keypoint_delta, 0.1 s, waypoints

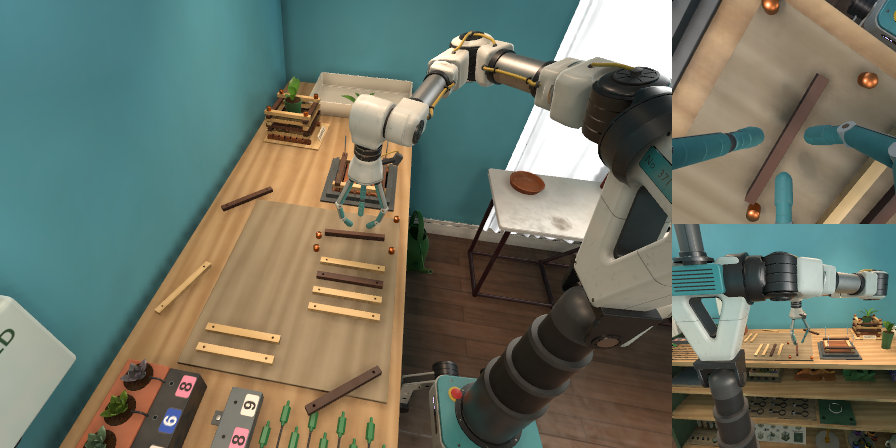R 81 650 659, 0 100 1, -12 1 -99, 39, tips 0 -26 200, 23 13 200, -23 13 200. Base. Camera 721, 2 71 70, 100 -3 0

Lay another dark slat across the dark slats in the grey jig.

R500516493498500494499499503t500500500i500500500m500500500 B500500500
